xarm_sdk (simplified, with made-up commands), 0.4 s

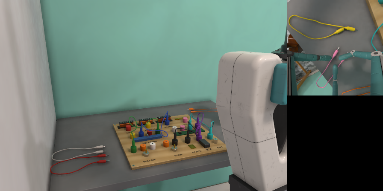R 489 -454 25, -1 0 -100, 93 36 -1, 25, tips 0 -19 167, 16 9 168, -17 10 167. Base. Camera -262 416 516, 86 -40 -31, -43 -90 -1
arm.set_servo_cartesian([488.6, -454.4, 25.1, -179.6, -0.2, 111.3])
arm.set_gripper_position(121)
arm.move_thumb(0.0, -18.7, 167.4)
arm.move_index(16.4, 9.2, 167.6)
arm.move_middle(-16.6, 9.8, 167.3)
base.move(0.0, 0.0, 0.0)

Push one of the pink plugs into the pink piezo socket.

arm.set_servo_cartesian([486.2, -445.8, -16.7, -179.7, -0.3, 111.8])
arm.move_thumb(0.0, -19.3, 167.5)
arm.move_index(16.3, 9.0, 167.6)
arm.move_middle(-16.1, 9.9, 167.2)
base.move(0.0, -0.2, 0.0)
